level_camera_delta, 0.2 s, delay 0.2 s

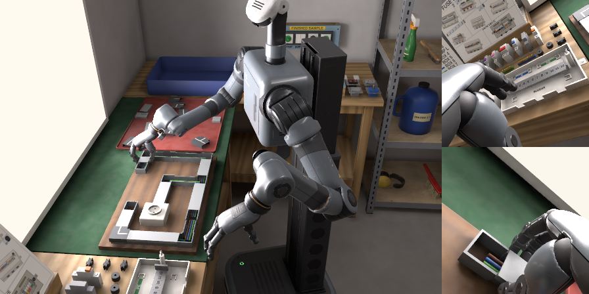R -346 996 1475, -1 100 -2, -100 -1 8, 35, tips 16 20 123, 26 72 124, 6 72 124, -14 43 56. L 0 815 815, 0 100 0, 99 0 17, 96, tips 17 13 122, 29 -106 123, 6 -107 125, -18 -107 121. Base. Camera 1839, -2 54 84, 100 4 0

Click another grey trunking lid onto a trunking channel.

R500502501500500500502t500498500i500502500m500502500r500500500 L500500500
